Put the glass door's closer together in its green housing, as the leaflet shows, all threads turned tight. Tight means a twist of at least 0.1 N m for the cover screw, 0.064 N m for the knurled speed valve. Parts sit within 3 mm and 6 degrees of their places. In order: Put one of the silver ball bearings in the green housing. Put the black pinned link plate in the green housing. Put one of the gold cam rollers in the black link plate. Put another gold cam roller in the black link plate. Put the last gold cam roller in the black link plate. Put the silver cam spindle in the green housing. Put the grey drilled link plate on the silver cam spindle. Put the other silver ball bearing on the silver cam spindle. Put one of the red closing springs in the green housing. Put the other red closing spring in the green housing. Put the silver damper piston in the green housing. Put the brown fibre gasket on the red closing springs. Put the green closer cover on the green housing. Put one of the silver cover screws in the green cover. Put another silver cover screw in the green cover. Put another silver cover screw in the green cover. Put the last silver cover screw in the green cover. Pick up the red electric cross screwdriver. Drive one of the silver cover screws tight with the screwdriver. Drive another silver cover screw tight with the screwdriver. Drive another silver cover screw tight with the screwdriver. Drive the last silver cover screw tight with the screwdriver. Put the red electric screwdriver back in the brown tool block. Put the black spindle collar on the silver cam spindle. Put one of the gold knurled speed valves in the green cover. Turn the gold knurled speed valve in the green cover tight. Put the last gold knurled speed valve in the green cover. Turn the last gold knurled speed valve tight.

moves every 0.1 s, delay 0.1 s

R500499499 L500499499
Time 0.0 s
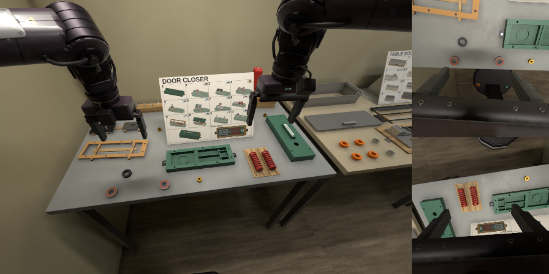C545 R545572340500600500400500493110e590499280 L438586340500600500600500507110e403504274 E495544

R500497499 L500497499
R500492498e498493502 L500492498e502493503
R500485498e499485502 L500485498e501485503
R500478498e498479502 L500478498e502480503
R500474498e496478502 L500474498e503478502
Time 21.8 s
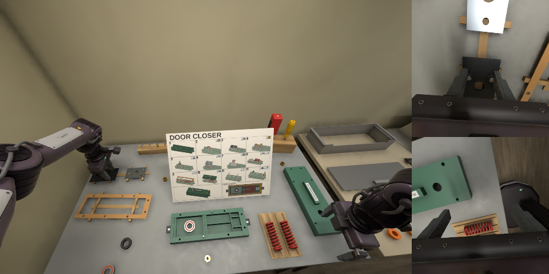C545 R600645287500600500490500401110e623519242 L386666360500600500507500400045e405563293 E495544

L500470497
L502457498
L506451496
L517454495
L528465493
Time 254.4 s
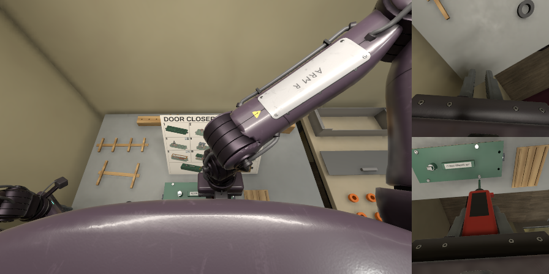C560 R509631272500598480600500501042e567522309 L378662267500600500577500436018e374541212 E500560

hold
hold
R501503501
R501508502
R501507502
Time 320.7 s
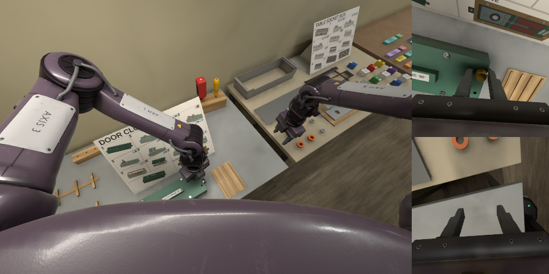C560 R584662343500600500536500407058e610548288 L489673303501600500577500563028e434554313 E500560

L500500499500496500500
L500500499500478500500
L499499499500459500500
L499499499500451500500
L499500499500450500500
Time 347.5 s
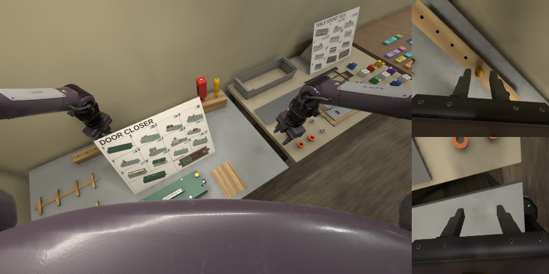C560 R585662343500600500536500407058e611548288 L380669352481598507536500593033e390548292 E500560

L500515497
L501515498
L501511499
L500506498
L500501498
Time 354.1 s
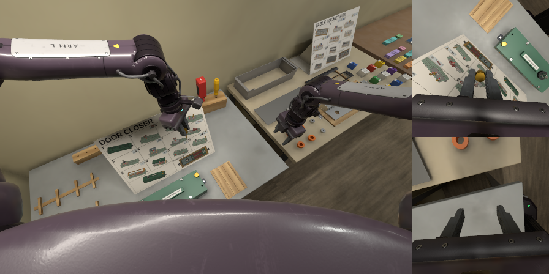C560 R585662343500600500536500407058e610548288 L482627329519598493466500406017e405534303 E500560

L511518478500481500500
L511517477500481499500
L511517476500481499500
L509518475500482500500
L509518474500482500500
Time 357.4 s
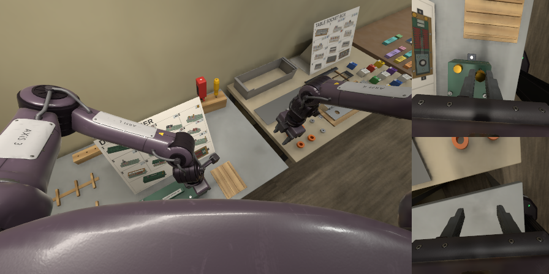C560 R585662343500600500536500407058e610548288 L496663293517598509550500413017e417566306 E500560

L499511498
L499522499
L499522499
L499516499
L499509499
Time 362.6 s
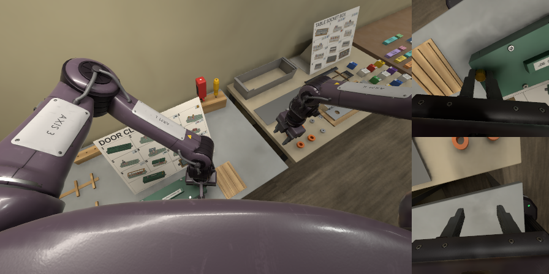C560 R584662343500600500536500407058e610548288 L495674293500600500401500515018e440557312 E500560

L498499497500550500500e499500500
L498499497500551500500e500500500
L498499497500551500500e498501500
L498499497500550500500e499500500
L497499497500550500500e500499500
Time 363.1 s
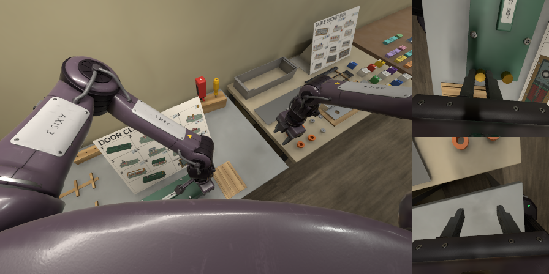C560 R584662343500600500536500407058e610548288 L495673293500600500457500590018e440556313 E500560

L497499498500551501500e501500500
L497499498500551501500e499501500
L497499498500550500500e500499500
L497499498500550500500e500500500
L497499499500539500500e499500500
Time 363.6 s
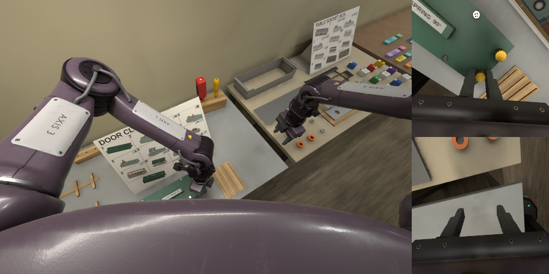C560 R584662343500600500536500407058e610548288 L495674293501600500550500587018e441556313 E500560

L498499499500519500500
hold
hold
L498499499500499500510
hold
hold
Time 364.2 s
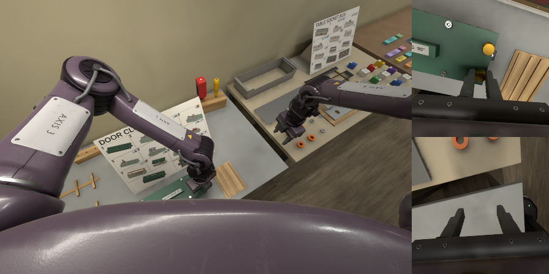C560 R584662343500600500536500407058e610548288 L495674293501600500577500564018e441556313 E500560

hold
L499499500500496500500
L499499499500479500500
L499499499500460500500
L499500499500451500500
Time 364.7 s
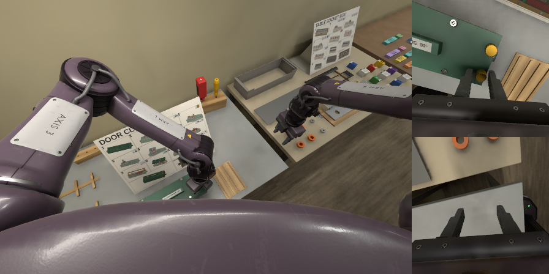C560 R584662343500600500536500407058e610548288 L495673293500600499567500574028e440557313 E500560

L499500499500449501500
L499500499500449501500
L499500499501450500500
L499500499501450500500
L499499499500449500500
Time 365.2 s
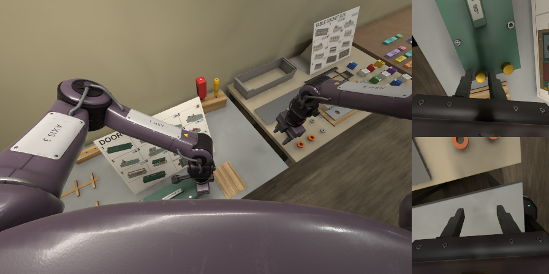C560 R584662343500600500536500407058e610548288 L495673293500600500478500598028e432567310 E500560

L499499499500449500500
L499500499500449500500
L499500499500450500500
L499500499500450500500
L499499499500450500500
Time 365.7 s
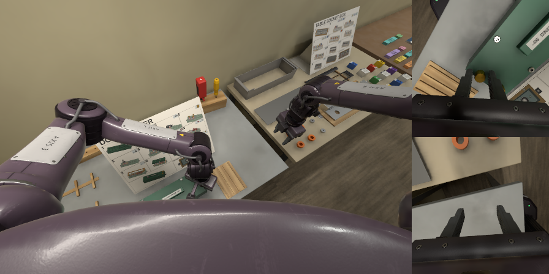C560 R585662343500600500536500407058e610548288 L495673293500600499407500536028e427577305 E500560

L500499498500450500500
L500500499500449501500e502503499
L499500499500449501500e502499501
L499499499501450500500e501497502
L499499499500449500500
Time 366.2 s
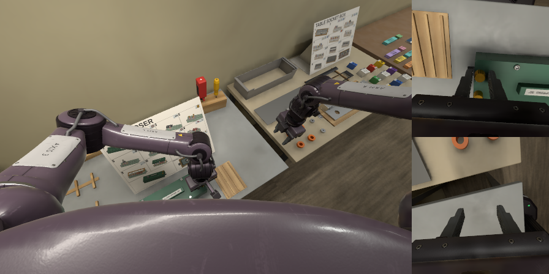C560 R585662344500600500536500407058e610548288 L495673293500600499418500443028e425581303 E500560

L499499499500449500500e501499501
L498500499500450500500e501498501
L499500499500450500500e502498501
L499500499500449500500e501501499
L500499499500449500500e501499501
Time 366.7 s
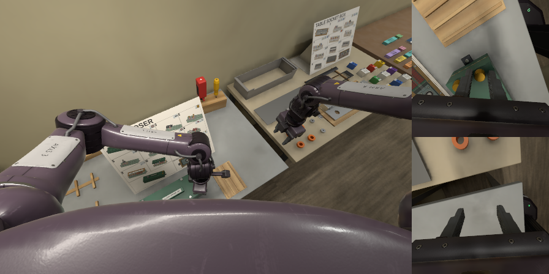C560 R585662344500600500536500407058e610548288 L495674293500600500500500400028e425581303 E500560

L499499499500450500500e500501500
L499499499500450500500e501499501
L499500499500453500500e500500500
L499500499500471500500
L499499499500490500500
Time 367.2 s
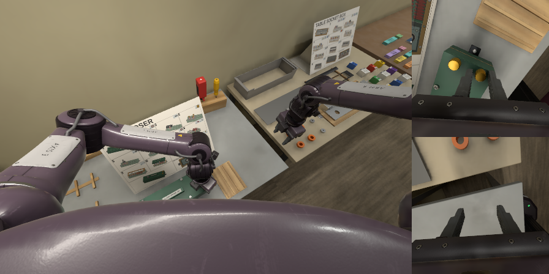C560 R585662343500600500536500407058e610548288 L495673293500600500581500442028e425581303 E500560

hold
L499500499500500500472
hold
hold
hold
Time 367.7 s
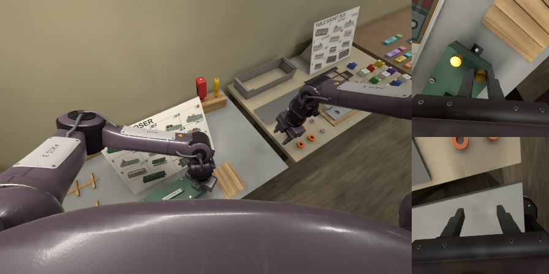C560 R585662343500600500536500407058e610548288 L495674293500600500587500450019e425582302 E500560

hold
hold
L499499499500504500500
L499499499500522500500
L499499499500541500500
L499499499500549500500e506485509
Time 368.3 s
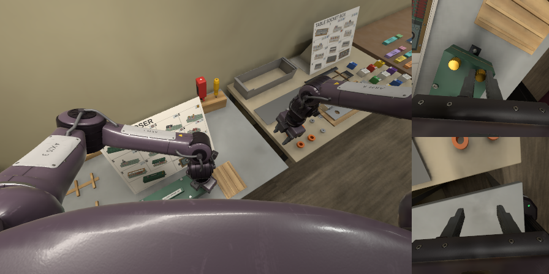C560 R585662343500600500536500407058e610548288 L495674293500600500572500431018e426581303 E500560

L499499498500550500500
L499499498500550500500
L499499498500551499500e508483509
L499499498500551500500
L499499498500550500500
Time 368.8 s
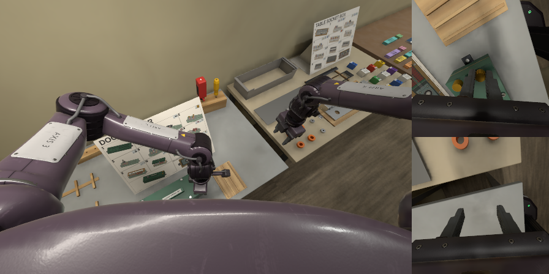C560 R585662343500600500536500407058e610548288 L495674293500600500484500401018e429573307 E500560

L499499498500550500500
L499499498500551500500e512482507
L499499498500551500500
L499499497500551500500
L499499497500551500500e513483505
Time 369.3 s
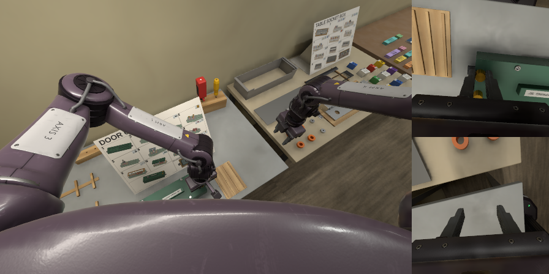C560 R585662343500600500536500407058e610548288 L495674293500600500409500458018e435564311 E500560

L499499497500550500500
L499499497500550500500e510487503
L499499497500551500500e504495501
L498499497500551500500e501499500
L498499497500550500500e499500500
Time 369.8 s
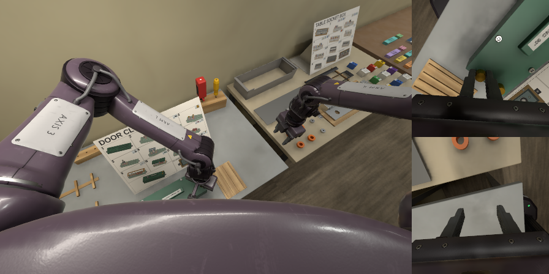C560 R584662343500600500536500407058e610548288 L495674293500600500414500551018e441557312 E500560

L498499497500550500500e502499500
L498499498500551500500e500500500
L498498498500551500500e497501500
L498498498500551500500e500499500
L498498498500550500500e500499500
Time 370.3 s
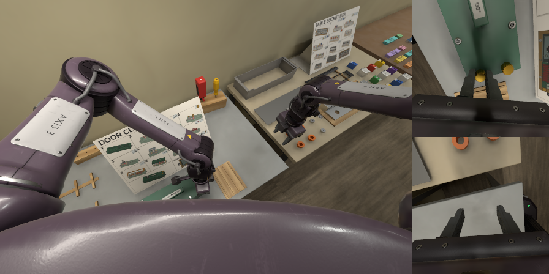C560 R584662343500600500536500407058e610548288 L495673293500600500494500600018e440557313 E500560

L498498498500550500500e500499500
L498498498500551500500e501499500
L498498498500548500500e497504499
L498498498500529500500
hold
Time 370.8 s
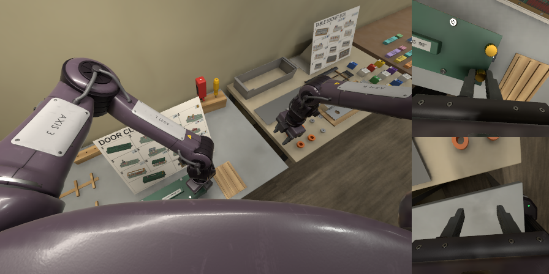C560 R584662343500600500536500407058e610548288 L495674293500600500575500566018e440557313 E500560

L498498499500501500500
hold
hold
L498498499500499500510
hold
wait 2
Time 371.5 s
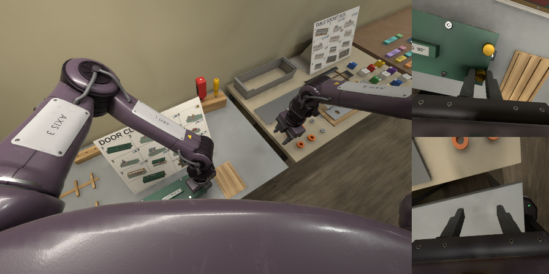C560 R584662343500600500536500407058e610548288 L495674293500600500577500563018e440557313 E500560

hold
L499499499
L500500499500496500500
L500500499500478500500
L499500500500459500500
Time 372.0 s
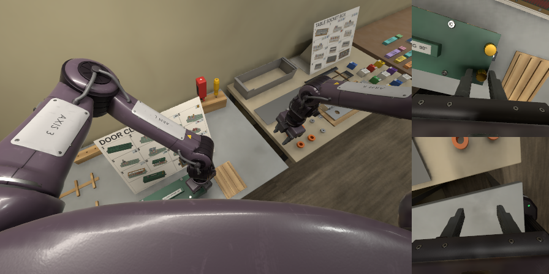C560 R585662343500600500536500407058e610548288 L495673293500600500573500569028e440557313 E500560

L499499499500451500500
L499499499500450500500
L499500499500450500500
L499500499500450500500
L499499499500449501500
